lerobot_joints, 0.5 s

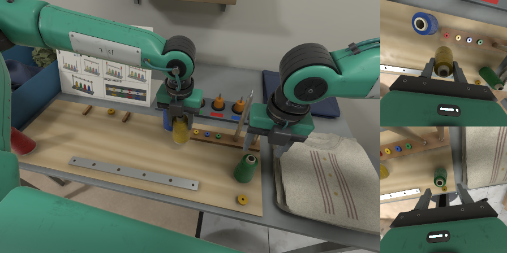R joints 114 34 -103 128 107 -78 88, 406 -76 171, -1 0 -100, 3 -100 0, 66. L joints 111 39 -108 122 -79 78 -98, 463 149 131, -1 0 -100, 4 -100 -1, 46. Torso joints 549. Base. Head 15 50. Camera 130 38 537, 62 15 -77, 25 -97 1
{"right_j1.pos": 113.9, "right_j2.pos": 33.7, "right_j3.pos": -102.9, "right_j4.pos": 127.9, "right_j5.pos": 106.5, "right_j6.pos": -78.1, "right_j7.pos": 88.5, "right_grip.pos": 60, "left_j1.pos": 110.7, "left_j2.pos": 38.7, "left_j3.pos": -108.3, "left_j4.pos": 122.1, "left_j5.pos": -78.9, "left_j6.pos": 78.5, "left_j7.pos": -98.0, "left_grip.pos": 41, "t1.pos": 548.5, "forward.pos": 0.0, "left.pos": 0.0, "turn_left.pos": 0.0, "pan.pos": 14.8, "tilt.pos": 49.7}

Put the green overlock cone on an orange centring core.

{"right_j1.pos": 112.4, "right_j2.pos": 31.0, "right_j3.pos": -103.8, "right_j4.pos": 128.0, "right_j5.pos": 104.4, "right_j6.pos": -76.1, "right_j7.pos": 91.2, "right_grip.pos": 60, "left_j1.pos": 109.3, "left_j2.pos": 33.1, "left_j3.pos": -106.9, "left_j4.pos": 100.6, "left_j5.pos": -75.8, "left_j6.pos": 82.1, "left_j7.pos": -113.4, "left_grip.pos": 33, "t1.pos": 549.6, "forward.pos": -0.1, "left.pos": 0.0, "turn_left.pos": 0.0, "pan.pos": 14.6, "tilt.pos": 49.6}
